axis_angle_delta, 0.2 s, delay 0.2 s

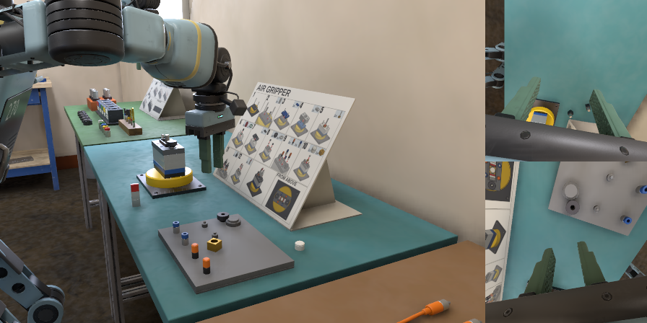R 522 -239 127, 0 1 -100, -74 -67 -1, 32. L 441 362 305, 0 0 -100, 99 17 0, 68. Base. Camera 359 -1083 381, 25 93 -28, 96 -27 -1

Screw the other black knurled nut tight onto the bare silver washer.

right position: 1.1 -4.2 -5.4; rotation: -0.05 -0.02 1.00 7.4
left position: 0.0 0.0 0.0; rotation: -0.14 0.88 -0.45 0.1
base: 0.0 0.0 0.0
